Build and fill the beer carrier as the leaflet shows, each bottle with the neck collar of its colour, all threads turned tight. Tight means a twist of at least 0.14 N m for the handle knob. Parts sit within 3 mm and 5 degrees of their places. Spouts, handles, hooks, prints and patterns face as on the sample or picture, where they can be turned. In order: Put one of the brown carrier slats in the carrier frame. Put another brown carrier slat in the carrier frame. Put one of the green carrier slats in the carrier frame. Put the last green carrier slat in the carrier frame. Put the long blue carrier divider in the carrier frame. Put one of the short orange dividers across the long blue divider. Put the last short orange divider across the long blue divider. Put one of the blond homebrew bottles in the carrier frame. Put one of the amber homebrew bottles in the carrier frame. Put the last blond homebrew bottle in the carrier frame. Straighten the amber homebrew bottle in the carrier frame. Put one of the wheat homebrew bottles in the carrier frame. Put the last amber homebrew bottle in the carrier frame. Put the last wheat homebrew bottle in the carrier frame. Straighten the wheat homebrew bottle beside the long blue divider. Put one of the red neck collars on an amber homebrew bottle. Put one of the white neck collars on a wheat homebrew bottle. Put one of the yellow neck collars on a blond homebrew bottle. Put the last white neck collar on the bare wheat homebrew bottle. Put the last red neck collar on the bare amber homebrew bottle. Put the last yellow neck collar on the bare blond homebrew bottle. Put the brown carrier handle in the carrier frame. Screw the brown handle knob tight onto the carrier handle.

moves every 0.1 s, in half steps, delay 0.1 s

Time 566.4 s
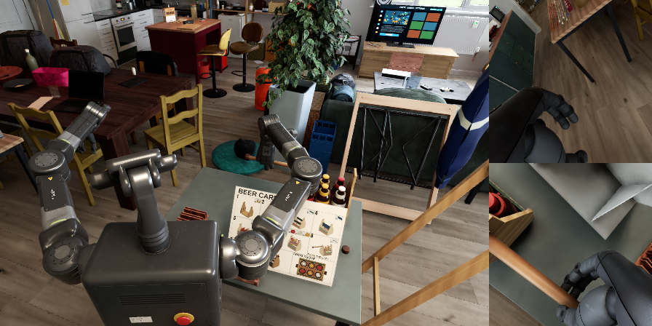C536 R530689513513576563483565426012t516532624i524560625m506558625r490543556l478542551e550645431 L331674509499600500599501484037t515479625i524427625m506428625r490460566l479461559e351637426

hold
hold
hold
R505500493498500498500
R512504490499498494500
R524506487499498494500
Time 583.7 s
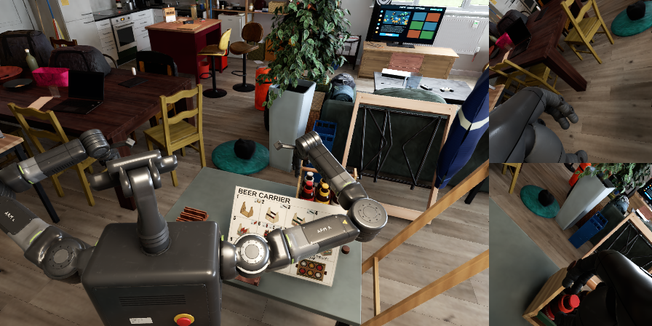C536 R551677480500600500510500599032t515523625i524570626m506570625r490540566l478540560e583648388 L379672469500600501525501403037t515479625i524427625m506428625r490460566l479461559e323638397

R395488469500492500500 L537498467498526498500
R395488469500492502500 L526498477500518498500
R395488469498490502500e481470536 L512498488500510500500
R397488469498490500500
R401488469500492500500
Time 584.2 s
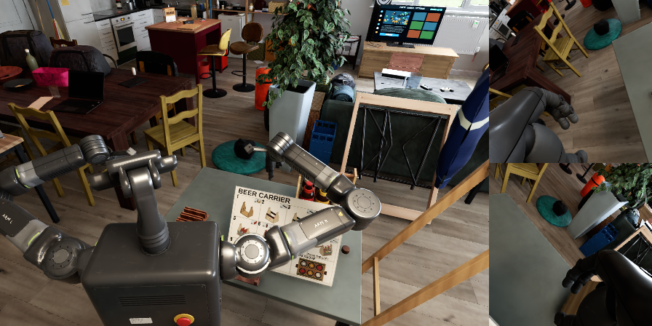C536 R526674473500600501503499600032t515523625i524570626m506570625r490540566l478540560e580643395 L387672461500600501504501400037t515479625i524427625m506428625r490460566l479461559e322639395

R409490473500492500500
R430492478
R456494485500496502500
R479496493
R494498497
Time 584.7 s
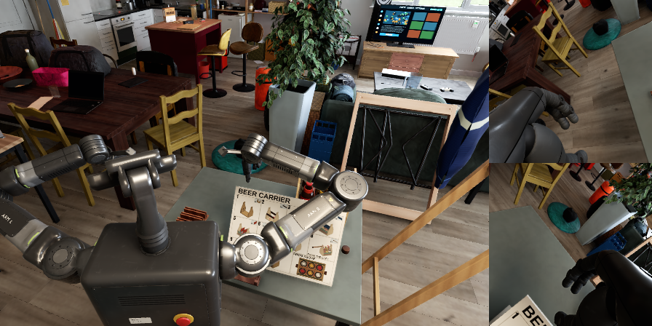C536 R503672466500600500496500600032t515523625i524570626m506570625r490540566l478540560e574637405 L387672461500600500504500400037t515479625i524427625m506428625r490460566l479461559e322639395

R500498498
hold
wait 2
R502500500
L500500500
hold
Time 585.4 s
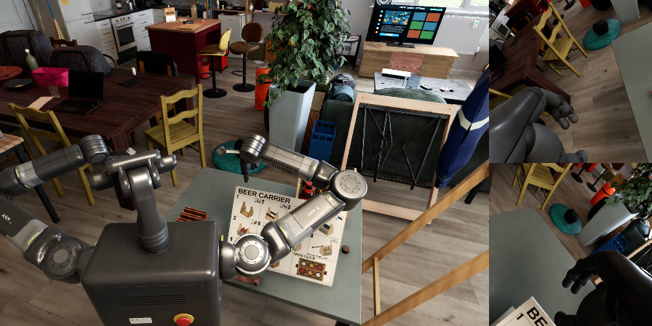C536 R502672466500600500496500600032t515523625i524570626m506570625r490540566l478540560e573637405 L387672461500600500504500400037t515479625i524427625m506428625r490460566l479461559e322639395

hold
hold
B500501499
B499504495
B498508489
L496498497 B498512483
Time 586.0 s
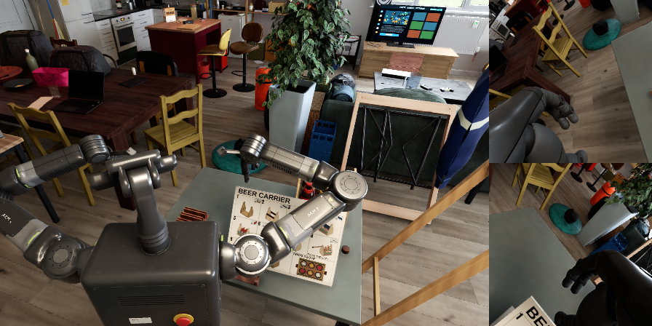C536 R503672466499600500496500600032t515523625i524570626m506570625r490540566l478540560e573637404 L388672462500600500503500400037t515479625i524427625m506428625r490460566l479461559e322639396

B497517478
B496521472
B495525466
B495529461
B495533456
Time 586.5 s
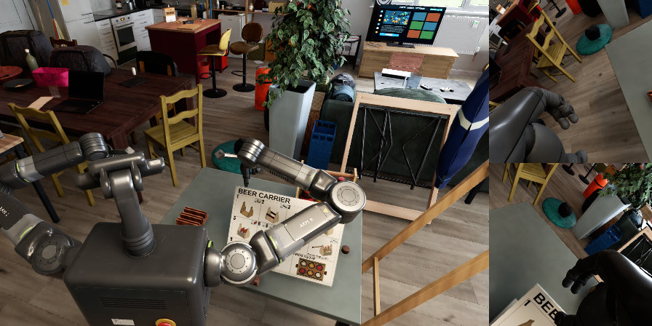C536 R503672459500600500505500600032t515523625i524570626m506570625r490540566l478540560e567637391 L388672465500600500494500400037t515479625i524427625m506428625r490460566l479461559e316639405

B494536452
B493540446
B493544441
B493546438
B493549434
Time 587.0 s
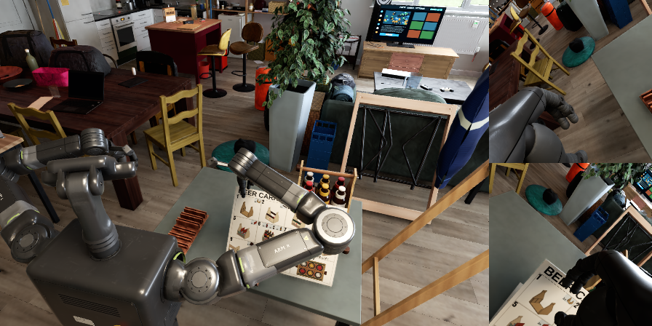C536 R501672443500600500524500597032t515523625i524570626m506570625r490540566l478540560e552637365 L389672471500600500476500403037t515479625i524427625m506428625r490460566l479461559e308639426

B493553429
B493555427
B492558423
B492559420
B492560419
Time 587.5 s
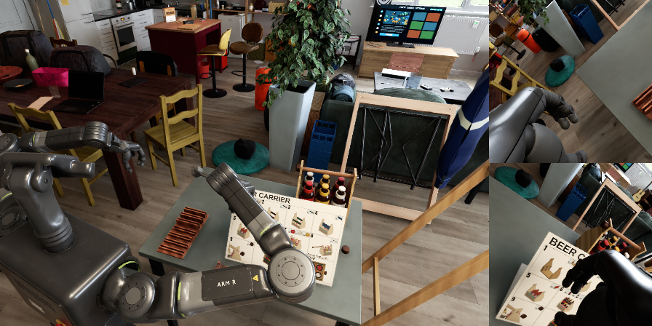C536 R494672424500600501548500587032t515523625i524570626m506570625r490540566l478540560e522637335 L393672480500600500451500413037t515479625i524427625m506428625r490460566l479461559e302639457

B492561418
B491564415
B491565413
B492565413
B492565413
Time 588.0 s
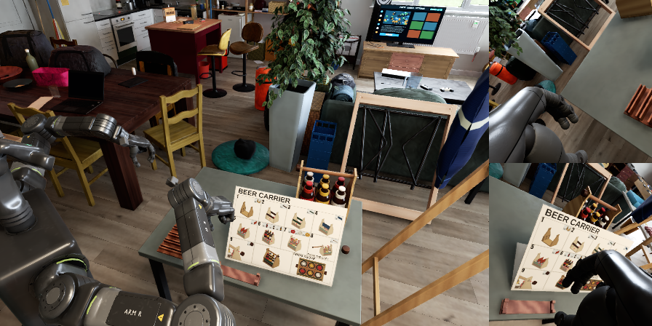C536 R478672403500600501573500568032t515523625i524570626m506570625r490540566l478540560e478637310 L400672488500600500427500432037t515479625i524427625m506428625r490460566l479461559e307639494

B492565413
B492566412
B492565413
B491563415
B491563416
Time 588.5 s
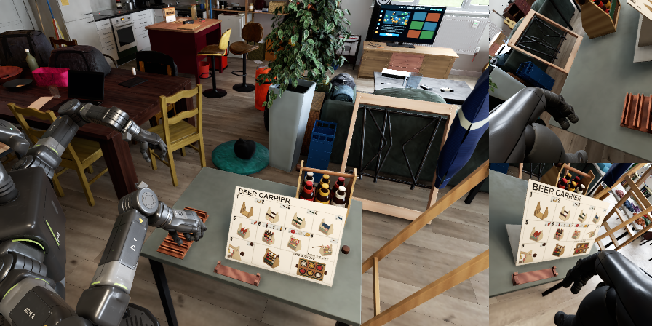C536 R457672389500600501591500541032t515523625i524570626m506570625r490540566l478540560e427637301 L409672494500600500409500459037t515479625i524427625m506428625r490460566l479461559e323639530

B492561419
B492560420
B492558422
B493555426
B493552430
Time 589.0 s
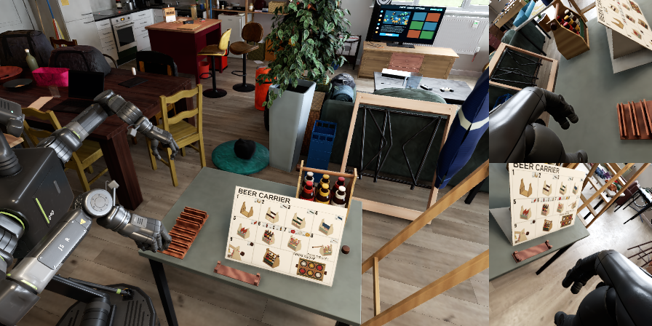C536 R433672382500600500599500512032t515523625i524570626m506570625r490540566l478540560e378637307 L419672497500600500401500488037t515479625i524427625m506428625r490460566l479461559e348639556

B493551432
B493547436
B493544441
B493541445
B494538449
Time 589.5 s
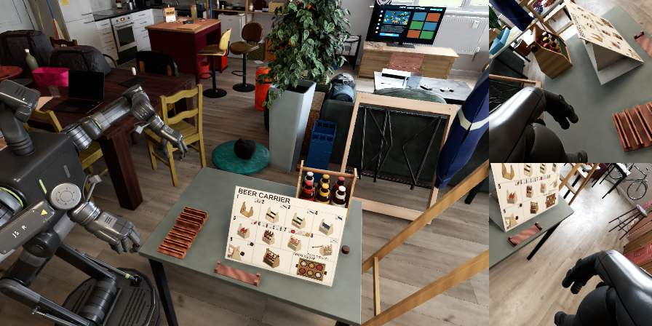C536 R414672383500600500599500488032t515523625i524570626m506570625r490540566l478540560e342637322 L428672497500600500401500513037t515479625i524427625m506428625r490460566l479461559e374639572

B495533455
B495530460
B495526465
B496522470
B497518476
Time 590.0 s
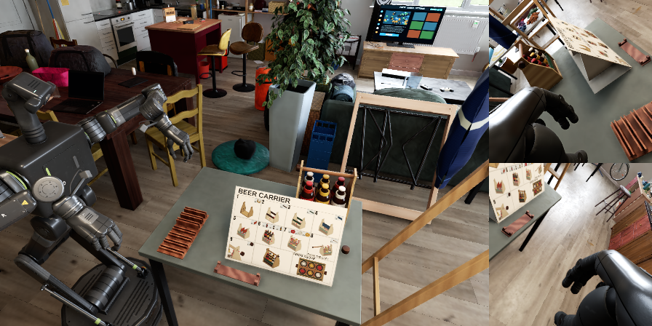C536 R401672385500600500596500471032t515523625i524570626m506570625r490540566l478540560e320637338 L434672496500600500404500529037t515479625i524427625m506428625r490460566l479461559e393639578

B497514482
B498510487
B499505493
B500502497
B499503498
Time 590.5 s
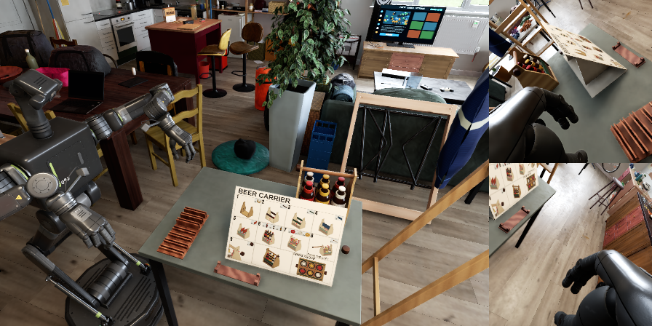C536 R396672387500600500594500466032t515523625i524570626m506570625r490540566l478540560e313637344 L436672495500600500406500535037t515479625i524427625m506428625r490460566l479461559e400639580

B497508496
B495514493
B494520490
B493524487
B492528485
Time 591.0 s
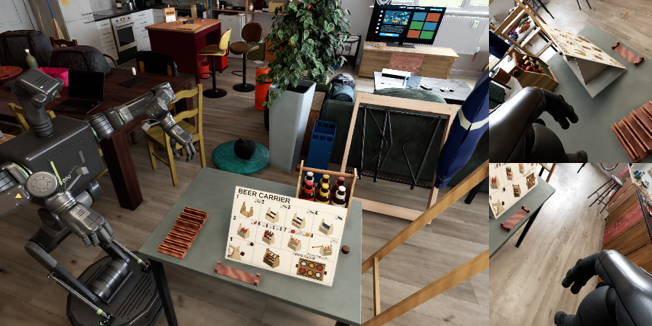C536 R395672389500600501593500463032t515523625i524570626m506570625r490540566l478540560e310637350 L437672497500600501407500537037t515479625i524427625m506428625r490460566l479461559e402639584

B491533483
B490537481
B488542478
B487545476
B486549474
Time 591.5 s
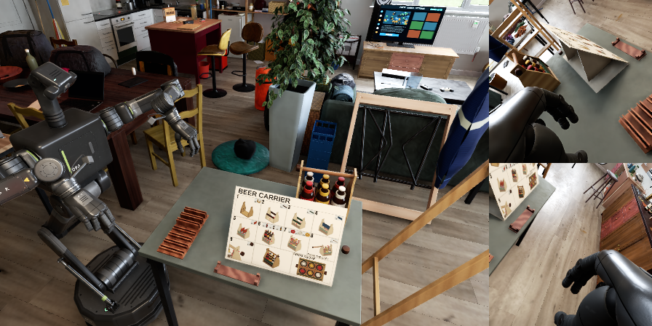C536 R390672403500600501590500457032t515523625i524570626m506570625r490540566l478540560e303637370 L440672508500600501410500543037t515479625i524427625m506428625r490460566l479461559e411639597

B485554472
B485556471
B484559470
B484561468
B483564467
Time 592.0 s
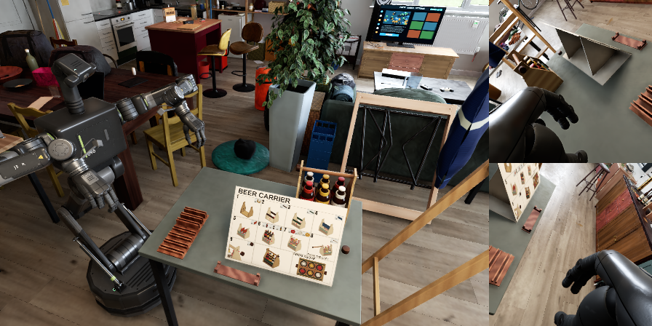C536 R386672426500600500586500448032t515523625i524570626m506570625r490540566l478540560e296637401 L446672525500600500415500552037t515479625i524427625m506428625r490460566l479461559e426639616

B483565466
R502498502 B482567465
B481570463
B481570464
B481570464
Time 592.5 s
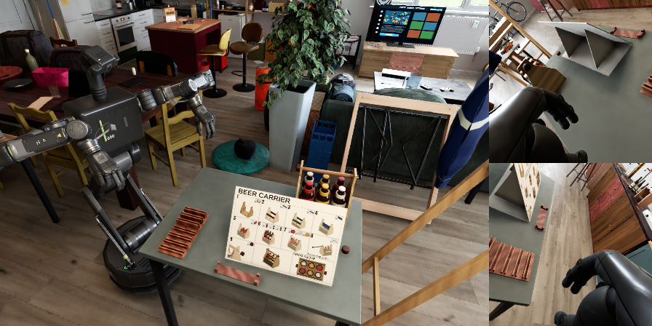C536 R383672454501600500578500438032t515523625i524570626m506570625r490540566l478540560e290637441 L455672544500600500422500563037t515479625i524427625m506428625r490460566l479461559e448639637

B481571463
B482570463
B482570464
B481570463
B482568464
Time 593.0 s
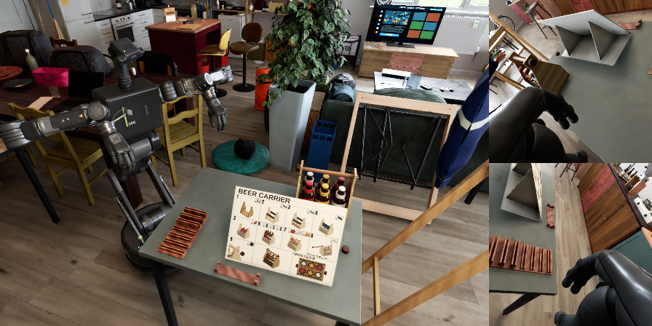C536 R384672484501600500569500427032t515523625i524570626m506570625r490540566l478540560e291637484 L468672563500600500431500573037t515479625i524427625m506428625r490460566l479461559e474639656

B482567465
B482565466
B483562468
B484560469
B484558470
